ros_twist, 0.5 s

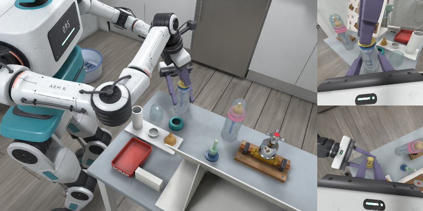R 523 68 155, 30 20 -93, 55 -84 0, 23. L 525 54 62, 33 -84 -44, -93 -37 0, 57. Base. Camera 513 -672 773, -8 69 -72, 99 14 2

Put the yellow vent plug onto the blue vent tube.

right_twist: {linear: {x: -0.001, y: 0.000, z: -0.012}, angular: {x: 0.00, y: 0.00, z: 0.00}}
right_gripper: {position: 0.050}
left_twist: {linear: {x: 0.000, y: 0.000, z: 0.000}, angular: {x: 0.00, y: 0.00, z: 0.00}}
left_gripper: {position: 0.052}
cmd_vel: {linear: {x: 0.000, y: 0.000}, angular: {z: 0.000}}
